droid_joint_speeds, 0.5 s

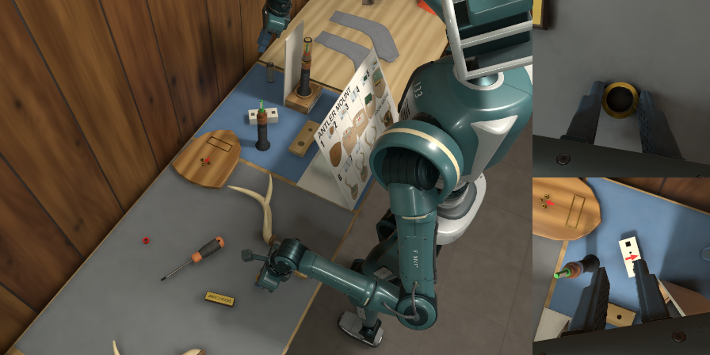R joints 114 13 -118 66 -62 60 8, 617 -41 326, 28 22 -93, 61 -79 0, 25. L joints -34 25 28 120 -147 74 5, 275 450 18, 35 10 -93, 25 -97 -1, 32. Torso joints 490. Base. Camera -32 837 1187, 34 -47 -82, -82 -58 -1

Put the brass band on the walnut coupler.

[0.00, 0.00, 0.00, 0.00, 0.00, 0.00, 0.00, 0.78, 0.02, 0.08, 0.08, 0.19, 0.08, 0.22, 0.09, 1.00, 0.000, 0.000, 0.000, 0.000]
